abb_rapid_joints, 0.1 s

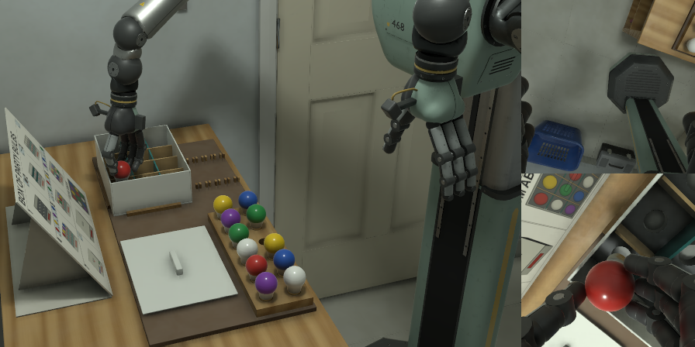R joints 91 60 -123 77 -47 9 -99, 574 -473 128, 18 10 -98, -85 -49 -20, 40, tips 0 -28 145, 23 22 146, 0 30 147, -23 22 146. L joints 151 55 -130 130 -81 32 -115, 396 295 447, 0 0 -100, 0 -100 0, 126, tips 0 76 145, 23 -74 147, 0 -74 147, -23 -74 147. Torso joints 874. Base. Camera 1145 987 1014, -47 -72 -51, -84 55 0
T_ROB_R: MoveAbsJ [90.9,59.6,-123.1,76.7,-46.8,9.1,-99.3], vmax, fine, tool0;
T_ROB_R: g_MoveTo 39.6;
T_ROB_R: Set_thumb [0.0,-27.5,144.9];
T_ROB_R: Set_index [23.0,22.1,146.4];
T_ROB_R: Set_middle [0.0,29.8,147.5];
T_ROB_R: Set_ring [-23.0,22.0,146.3];
T_ROB_L: MoveAbsJ [150.7,55.4,-129.8,130.0,-81.1,32.1,-114.6], vmax, fine, tool0;
T_ROB_L: g_MoveTo 126.1;
T_ROB_L: Set_thumb [0.0,75.7,144.9];
T_ROB_L: Set_index [23.0,-74.0,146.6];
T_ROB_L: Set_middle [0.0,-74.0,146.6];
T_ROB_L: Set_ring [-23.0,-74.0,146.6];
Set_torso [873.6];
Set_base [0.0,0.0,0.0];

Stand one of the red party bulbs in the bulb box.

T_ROB_R: MoveAbsJ [89.2,58.8,-123.1,75.3,-45.3,10.0,-100.0], vmax, fine, tool0;
T_ROB_R: g_MoveTo 24.8;
T_ROB_R: Set_thumb [0.0,-21.7,143.7];
T_ROB_R: Set_index [23.0,22.9,146.5];
T_ROB_R: Set_middle [0.0,20.0,145.5];
T_ROB_R: Set_ring [-23.0,22.7,146.4];
